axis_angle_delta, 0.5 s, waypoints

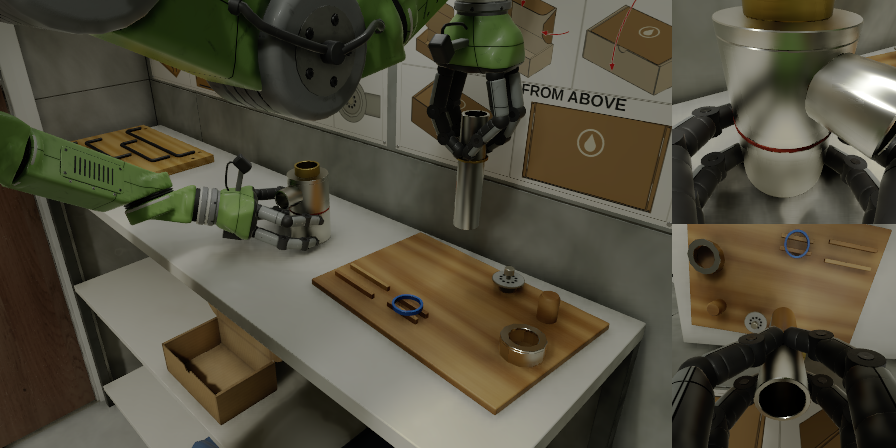R 535 -311 212, 1 0 -100, 21 98 0, 0, tips 19 -7 145, 18 7 145, -18 10 145, -18 -12 146. L 585 -42 32, 61 -75 -26, -78 -63 -1, 56, tips 18 36 146, 18 -36 146, -18 -37 146, -18 38 146. Base. Camera -93 -475 426, 78 44 -45, 48 -88 -3

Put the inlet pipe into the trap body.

right position: 3.7 18.0 3.5; rotation: 0.72 0.11 -0.69 0.7; thumb: -0.1 1.1 -0.5; index: 0.0 -1.9 -1.0; middle: 0.0 -2.1 -1.0; ring: 0.0 2.3 -1.1
left position: 0.0 0.0 0.0; rotation: -0.89 -0.46 -0.02 0.3; gripper: 4.1; thumb: 0.0 -3.1 -1.0; index: 0.1 4.8 -2.2; middle: 0.1 4.8 -2.1; ring: 0.1 -4.6 -1.7
base: 0.0 0.0 0.0
